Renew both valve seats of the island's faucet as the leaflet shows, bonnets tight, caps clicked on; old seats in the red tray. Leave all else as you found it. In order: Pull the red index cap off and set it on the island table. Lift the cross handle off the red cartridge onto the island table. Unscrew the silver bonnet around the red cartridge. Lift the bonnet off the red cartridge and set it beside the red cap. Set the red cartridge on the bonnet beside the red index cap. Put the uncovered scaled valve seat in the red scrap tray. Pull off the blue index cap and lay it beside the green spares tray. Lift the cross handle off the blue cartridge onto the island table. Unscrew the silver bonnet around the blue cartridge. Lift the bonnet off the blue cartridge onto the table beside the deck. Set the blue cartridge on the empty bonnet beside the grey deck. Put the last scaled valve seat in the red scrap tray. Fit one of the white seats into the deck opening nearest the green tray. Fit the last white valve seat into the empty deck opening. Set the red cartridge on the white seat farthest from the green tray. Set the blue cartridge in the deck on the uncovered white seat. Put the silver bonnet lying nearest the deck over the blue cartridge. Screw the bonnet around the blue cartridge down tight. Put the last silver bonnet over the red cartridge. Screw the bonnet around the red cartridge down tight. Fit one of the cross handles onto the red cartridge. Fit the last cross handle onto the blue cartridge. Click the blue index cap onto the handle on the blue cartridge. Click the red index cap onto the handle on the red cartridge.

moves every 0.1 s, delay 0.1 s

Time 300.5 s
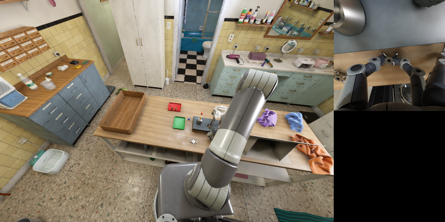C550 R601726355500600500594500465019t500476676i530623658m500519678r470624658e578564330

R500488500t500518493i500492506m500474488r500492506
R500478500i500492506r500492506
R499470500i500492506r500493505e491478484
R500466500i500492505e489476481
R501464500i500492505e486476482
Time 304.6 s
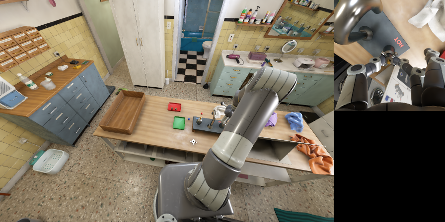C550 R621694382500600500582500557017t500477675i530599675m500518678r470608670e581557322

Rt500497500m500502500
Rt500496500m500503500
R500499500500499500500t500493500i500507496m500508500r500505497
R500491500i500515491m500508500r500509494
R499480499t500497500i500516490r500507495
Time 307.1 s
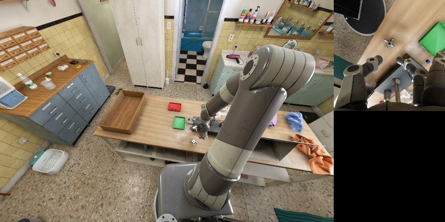C550 R559696352500600499456500590036t500469676i530621660m500529678r470622659e559537307

R494542497501490500500i500503497
R497536499501493500500
R499527499i500504496
R500519500i500503497
R501511500
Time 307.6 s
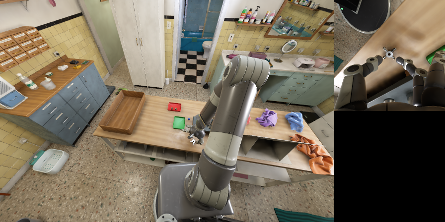C551 R556716351500600499444500583036t500469676i530620661m500529678r470622659e559550326

R500506500
Ri500503497
hold
R500500500i500503497
Ri500503497
R500500500500499500500i500503497
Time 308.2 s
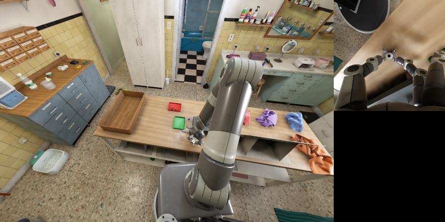C550 R556719351500600500444500583036t500469676i530618663m500529678r470622659e558553330

Ri500503497
R500501500
R500506499i500505496
R500512499i500506495
R500513500
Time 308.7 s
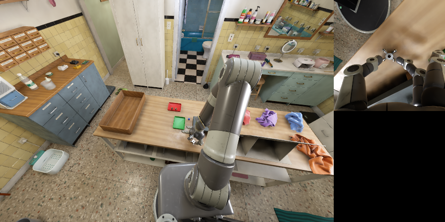C550 R556720351500600500443500582036t500469676i530616665m500529678r470622659e557554331

R500512500i500505496
R500508500i500505496
R499505499i500505496
Ri500503497
R500500500
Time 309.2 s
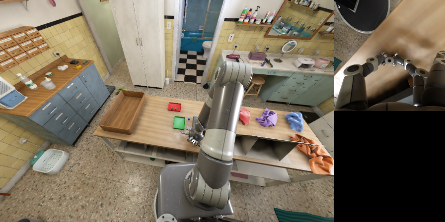C550 R556725351500600500443500582036t500469676i530622659m500528678r470622659e556559335

hold
hold
Rt500504500m500495500r500503498
hold
Rt500504500
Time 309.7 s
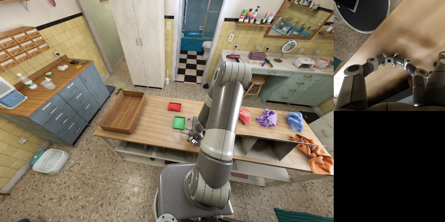C550 R556725351500600500443500582032t500471675i530624657m500527678r470623658e556559335

Rt500504500m500495500
Rt500504500m500495500
Rt500504500
Rt500504500m500495500
Rt500499500m500499500
R500499500t500506498i500497502m500489496r500497503
R500496500t500512495i500493506m500480491r500493506
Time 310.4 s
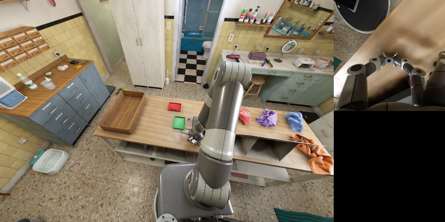C550 R556725351500600500443500582021t500476676i530624657m500520678r470625657e556559335

R500487501t500518493i500492506m500474488r500493506
R501477501i500492506r500492506
R502464504i500492506m500475489r500492506
R503455508i500492505r500492506
R505451513i500492505r500492505
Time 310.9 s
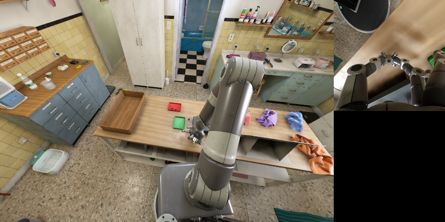C551 R556715352500600500443500582017t500478675i530614665m500518677r470615665e558550327

R507451517i500492505r500492505
R509454523i500492505r500492505
R511457529i500492504r500492505e507488477
R513460534i500491504r500492504e507494485
R514464537i500493504r500495502
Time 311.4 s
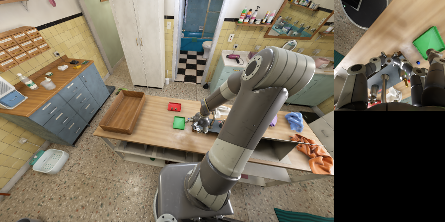C550 R561689363500600500443500582017t500478675i530602673m500518677r470603673e562538308

R515470540
R516476543r500496501
R516487541
R514498535
R509508523
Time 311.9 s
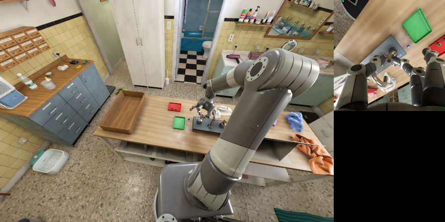C550 R569674384500600499443500582017t500478675i530595676m500518677r470595676e566540310

R504514512
R502512505
R501506501
R500503499
hold
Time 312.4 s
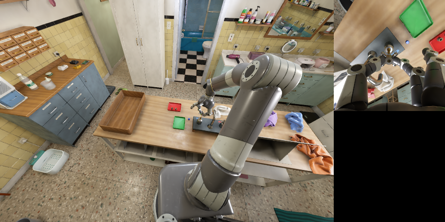C551 R572679391500600500443500582017t500478675i530595677m500518677r470594676e568546316

hold
hold
R499506499
R498513498
R498516499
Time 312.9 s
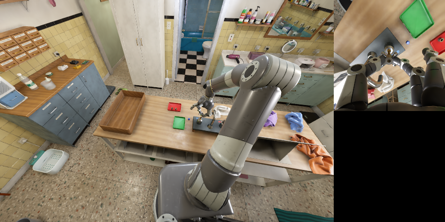C550 R572682391500600500443500582017t500478675i530595677m500518677r470594676e569546317

R499517500
R500518499
R501517499
R500515499
R499511500
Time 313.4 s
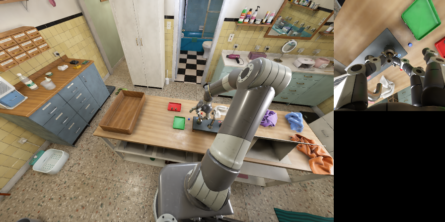C550 R572691391500600500443500582017t500478675i530595677m500518677r470594676e570551322

R499506500
R500504499
hold
hold
hold
Rt500509497m500487495
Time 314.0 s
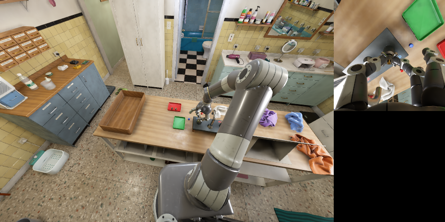C550 R572694391500600500443500582018t500478675i530595677m500519677r470594676e571553323

Rt500500499m500499500
Rt500498500m500501500
Rt500497500m500502500
Rt500496500m500503500
R500499500i500502499m500504500r500502499
R500491500i500504498r500504498
R499481501i500505497r500505498
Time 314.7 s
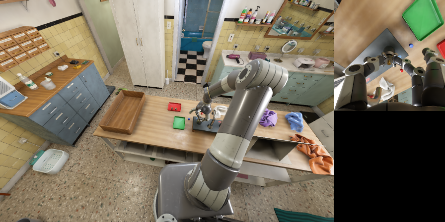C550 R571694390500600500443500582027t500473675i530596676m500523678r470595676e571552323

R497474503500504500500i500516491m500502500r500516491
R494472507500508500500t500500501i500518489r500519489
R488480515500514500500t500499501i500518488m500502500r500516490
R482493523500519500500i500514490r500511492
R478510528499523500500i500510492r500509494
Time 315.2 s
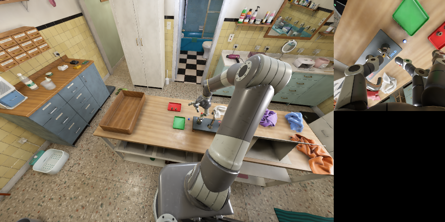C550 R567682396500600501458499591031t500472676i530616664m500526678r470615664e566547320

R477524529499526500500r500507495e488523530
R480533525500526500500r500505496
R483539520501526500500
R487543515501524499500i500501499r500504497
R491545510501520499500
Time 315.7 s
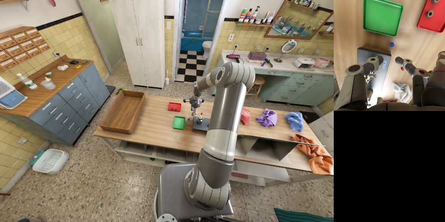C550 R556698409500600499506501600031t500472676i530624657m500526678r470621660e559560336

R496542506501515500500r500503497
R499536502501510500500r500501499
R501527500502505500500
R500519500
R500511500
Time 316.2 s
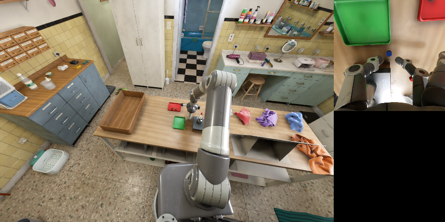C551 R555717411500600500527500596031t500472676i530625657m500526678r470625657e555573346

R500506500
R501503499
hold
R500500500
hold
hold
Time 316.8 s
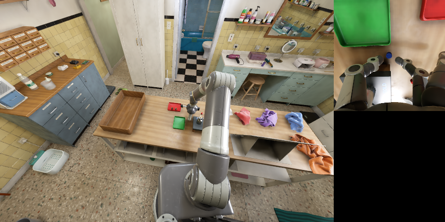C550 R555720411500600500527500596031t500472676i530625657m500526678r470625657e555576347

hold
R500506500
R500511500
R500512500
R500509500
R499507499
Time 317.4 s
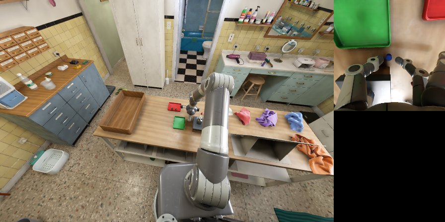C551 R555724411500600500527500596031t500472676i530625657m500526678r470625657e555578348

R500504500500500500500
hold
R500501500
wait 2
Rt500505500m500496500
hold
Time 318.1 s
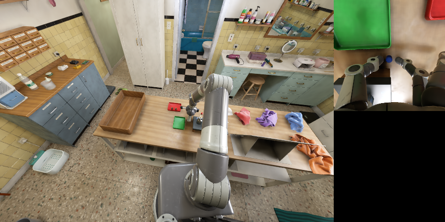C550 R554725411500600500527500596031t500472676i530625657m500526678r470625657e555580349

Rm500496500
R501501500t500505500m500496500
Rt500505500m500496500
R501501500500499500500t500505500m500496500
Rt500505500m500496500
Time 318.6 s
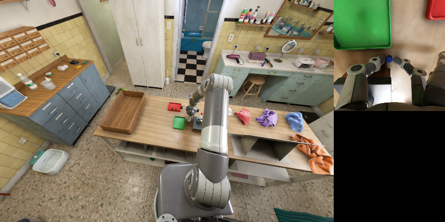C550 R555725411500600500527500596021t500477676i530625657m500521678r470625657e555580349

Rt500505500m500496500
R500500501t500502499m500498499
R500497501t500504498i500497503m500494498r500496503
R500488500t500506497i500493506m500490496r500493506
R500478499i500493506r500493506
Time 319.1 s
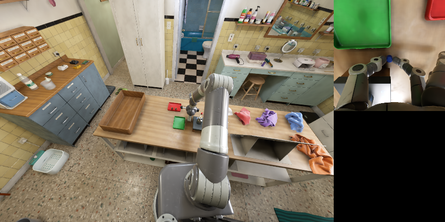C551 R555724411500600499526501597015t500480676i530624658m500518678r470623659e555579349

R502465497t500506498i500492506m500490496r500492506
R504456495i500492506r500492506
R507451492i500492506r500492506
R510451488i500492505r500492505e506467475
R513453485i500492505r500492505e508468473
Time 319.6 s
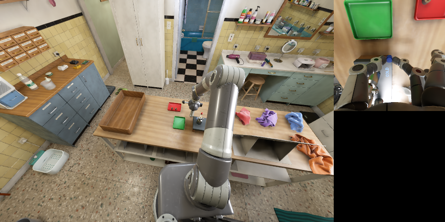C550 R557702408500600501526499597014t500480676i530611667m500517677r470611668e555565340

R517455482i500492505r500492505
R519459478499501500500i500492505r500492505
R521465476i500493504r500492504
R521474477
R519485479
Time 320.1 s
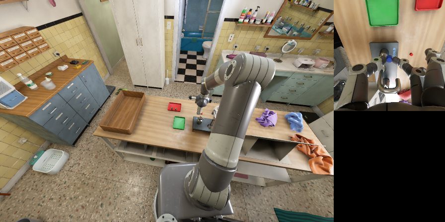C550 R567680397500600501526499596014t500480676i530600674m500517677r470599675e559548324

R513498485i500498501r500497501
R507507491
R503509496
R501506499
R500503500
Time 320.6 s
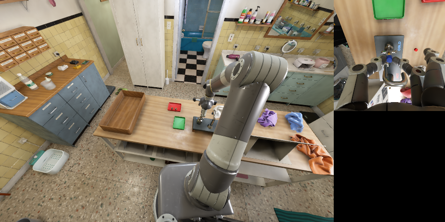C551 R572680391500600500526500596014t500480676i530598675m500517677r470595676e561544319

R500501500
hold
hold
R500508500t500508497m500488496r500501500
R500515499t500512496i500500499m500482493
R501517499t500513495m500481492
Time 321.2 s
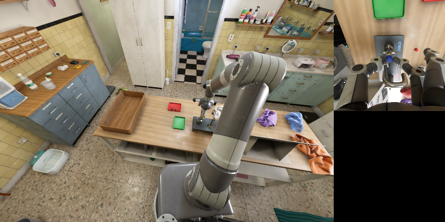C550 R572682391500600500526500596014t500480676i530598675m500517677r470595676e561546320

R501515500i500499500r500499500
R500510500i500498501
R499507500
R500506500
R500505500
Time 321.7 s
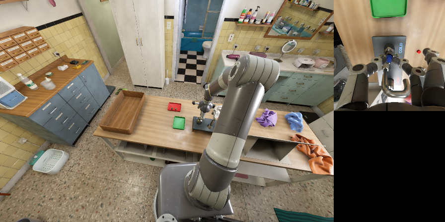C550 R572689391500600500526500596013t500481675i530596676m500517677r470595676e562549324

R500506500
R500507500
hold
hold
R500502500t500509497m500486495
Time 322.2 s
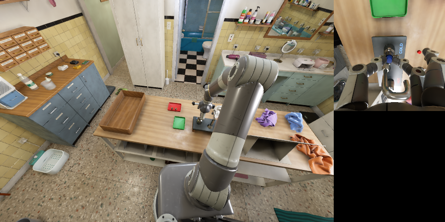C550 R572690391500600500526500596013t500481675i530595676m500517677r470595676e562549325

R500500500t500503499m500495499
Rt500499500m500501500
R500499500t500498500m500502500
R500490500t500497500m500503500
R501481502t500496500m500503500
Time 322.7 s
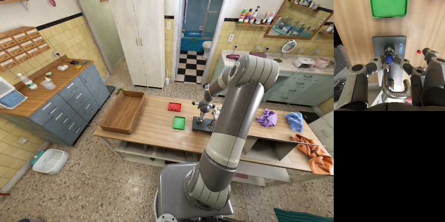C550 R572689391500600500526500596017t500479675i530595676m500519677r470595676e562549324

R504477507t500494500i500514492m500505500r500514493
R508479516i500520489r500520489
R514490529i500522486r500520488
R519503540i500516488m500502501r500516489
R520515543i500510492r500511491
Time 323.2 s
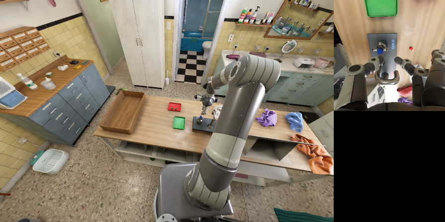C550 R577680401500600500526500596028t500473675i530616664m500524677r470614665e562548323

R520524542i500507495r500507494
R518531538r500503497
R517536534i500501499r500505496
R515541530
R512544524i500502498e510546521
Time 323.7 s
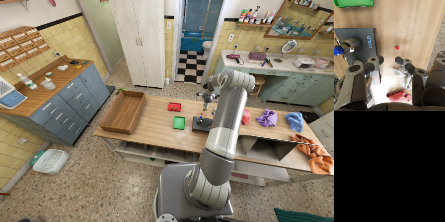C550 R587696422500600499526501596029t500473675i530623659m500525678r470623659e568571340

R508544517i500504497r500501499
R505540510
R502532505i500502498
R501523502
R500514501
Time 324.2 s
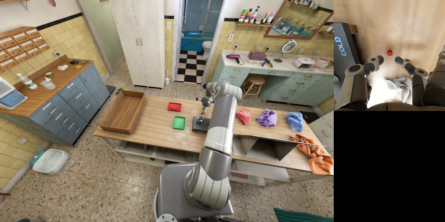C551 R591717429500600499526501596029t500473675i530625657m500525678r470625657e571593349

R500507500
R500504500
hold
hold
hold
R499505500
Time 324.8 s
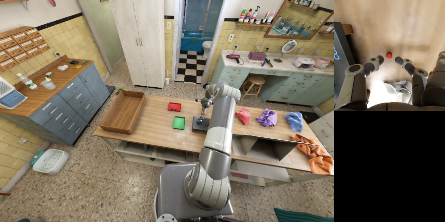C550 R591720429500600500526500596029t500473675i530625657m500525678r470624657e571596350

R499511500
R499512500
R500509501
R500507500
R500504500
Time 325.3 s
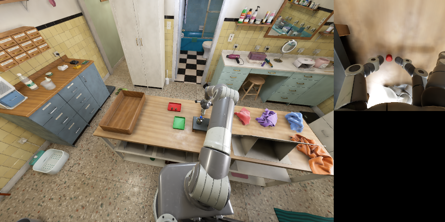C550 R590725429500600500526500596029t500473675i530625657m500525678r470624657e571599351

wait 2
Rt500503501m500496500
Rt500504501m500495500
Rt500504500m500495500
Rt500505500m500495500
R500501500t500506500m500495500
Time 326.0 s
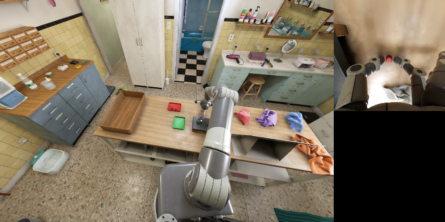C550 R590725429500600500526500596022t500475676i530625657m500521678r470624657e571600351

Rm500495500
Rt500505500m500494500
R500501501500499500500t500502499i500499501m500495498r500499501
R500500500t500505497i500494505m500491496r500496504
R500497500t500507497i500493506m500489495r500493506
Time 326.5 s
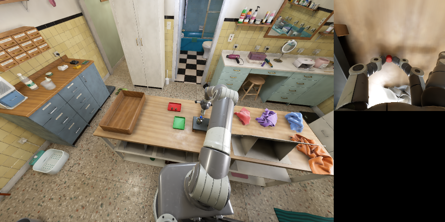C550 R590725429500600500526500597015t500479677i530625657m500517679r470624657e571600351

R500488500i500493506m500490496r500491507
R500478500t500508497i500492506m500490496r500490508
R501466498i500492506r500493505
R503457496i500492506
R505452492i500492505r500498501
